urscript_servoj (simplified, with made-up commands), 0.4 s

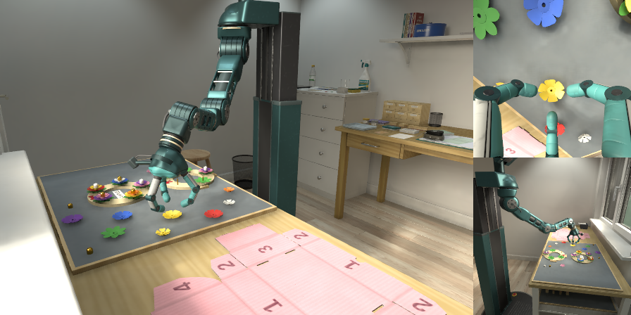R joints -52 48 56 -13 -66 -161, 474 460 44, 0 0 -100, -84 -55 0, 52, tips 0 -34 139, 30 17 139, -29 17 139. Torso joints 617. Base. Camera 660 1282 416, -40 -87 -28, -91 42 0
servoj([-0.8991, 0.8354, 0.9702, -0.2214, -1.1463, -2.8015])
rq_move(166)
set_thumb([0.000, -0.034, 0.139])
set_index([0.030, 0.017, 0.139])
set_middle([-0.029, 0.017, 0.139])
set_torso([0.617])
set_base([0.000, 0.000, 0.0000])

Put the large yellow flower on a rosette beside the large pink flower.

servoj([-0.9037, 0.8300, 0.8942, -0.2341, -1.0668, -2.7756])
rq_move(165)
set_middle([-0.030, 0.017, 0.139])
set_base([0.000, 0.000, -0.0001])
